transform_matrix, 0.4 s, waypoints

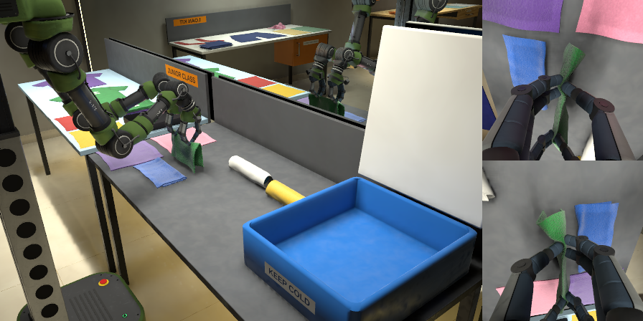R 573 -78 943, -14 -1 -99, -99 -1 14, 0, tips 0 -8 145, 12 10 147, -12 9 146. L 578 58 943, -14 1 -99, 99 1 -14, 0, tips 0 8 145, 12 -8 146, -12 -8 146. Base. Camera -220 -1617 1644, 51 75 -42, 81 -58 -4
right matrix: 0.011 -0.990 -0.140 0.573 -1.000 -0.010 -0.005 -0.078 0.004 0.140 -0.990 0.943; gripper: 0.000; thumb: 0.000 -0.008 0.145; index: 0.012 0.010 0.147; middle: -0.012 0.009 0.146
left matrix: -0.006 0.990 -0.142 0.578 1.000 0.006 0.006 0.058 0.007 -0.142 -0.990 0.943; gripper: 0.000; thumb: 0.000 0.008 0.145; index: 0.012 -0.008 0.146; middle: -0.012 -0.008 0.146
base: 0.000 0.000 0.000

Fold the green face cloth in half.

right matrix: 0.011 -0.983 -0.182 0.544 -1.000 -0.010 -0.006 -0.077 0.004 0.182 -0.983 0.944; thumb: 0.000 0.017 0.130; index: 0.012 -0.010 0.137; middle: -0.012 -0.010 0.137
left matrix: -0.005 0.985 -0.174 0.548 1.000 0.006 0.007 0.060 0.008 -0.174 -0.985 0.945; thumb: 0.000 -0.016 0.130; index: 0.012 0.010 0.136; middle: -0.012 0.011 0.137
